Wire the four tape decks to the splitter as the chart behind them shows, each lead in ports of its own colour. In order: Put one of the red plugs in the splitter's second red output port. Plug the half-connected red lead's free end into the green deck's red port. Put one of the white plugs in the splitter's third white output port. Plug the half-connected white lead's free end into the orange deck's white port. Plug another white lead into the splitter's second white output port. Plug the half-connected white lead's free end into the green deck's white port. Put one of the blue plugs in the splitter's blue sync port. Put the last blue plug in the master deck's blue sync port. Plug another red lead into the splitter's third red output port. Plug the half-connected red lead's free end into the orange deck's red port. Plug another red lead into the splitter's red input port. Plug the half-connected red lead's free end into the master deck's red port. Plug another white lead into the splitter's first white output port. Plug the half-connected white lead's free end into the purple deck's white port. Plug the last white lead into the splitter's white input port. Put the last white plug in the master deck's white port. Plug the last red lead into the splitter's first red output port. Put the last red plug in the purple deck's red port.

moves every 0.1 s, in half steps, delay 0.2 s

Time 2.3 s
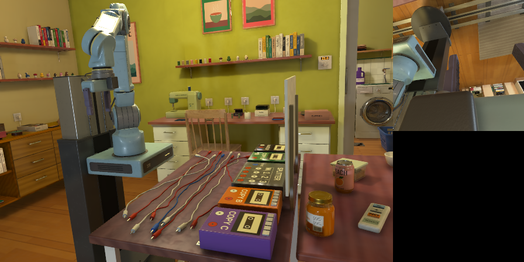C511 R431528478500600499464499407072e427448554

hold
B500495500
B500484500
B500468500
B500455500
B500448500
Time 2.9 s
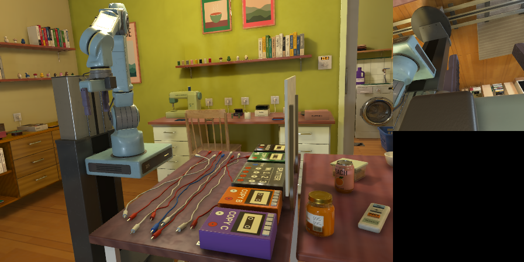C511 R429528475500600499464499407072e426448552

B500447499
B500454499
B500466500
B500480500
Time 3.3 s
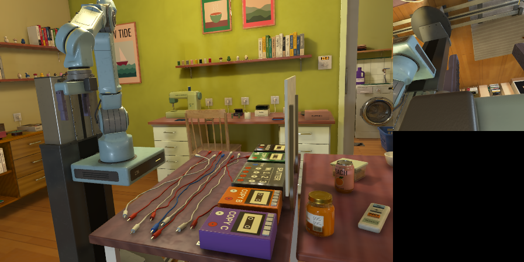C511 R422528456500600499464499407072e418448532

hold
hold
hold
hold
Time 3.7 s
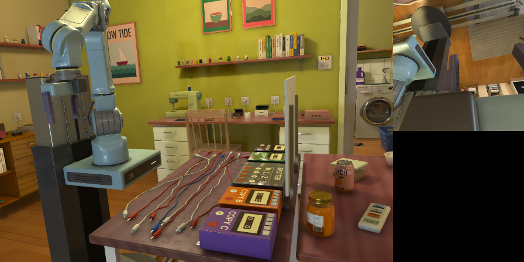C511 R419528447500600499463499407072e414448522

hold
hold
R512498497500506500460
R528494494498514500460
R547492489496524498460
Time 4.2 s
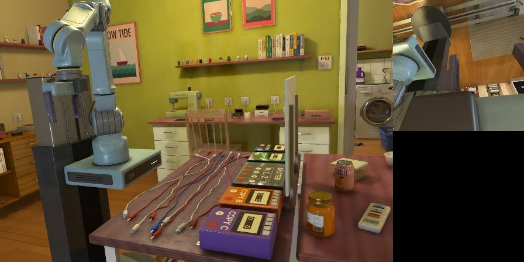C511 R419528447500600499463499407072e415448523

R559488487496532498462
R567488486496536498500
R571488486496538498500
R571488484496538498500
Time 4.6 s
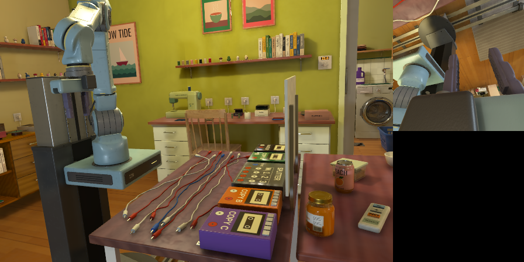C511 R428526445501600497448498414034e417449522

R569486484496538498500
R567486484496538496500
R569488484496538496500
R569488482496536498500
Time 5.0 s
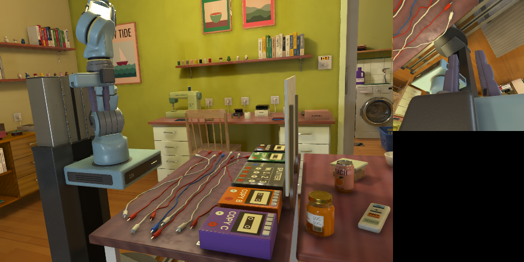C511 R443523442501600494427496432023e423450520

R569488484496536498500
R567488484496538498500
R567488482496538498500
R569486482496538498500
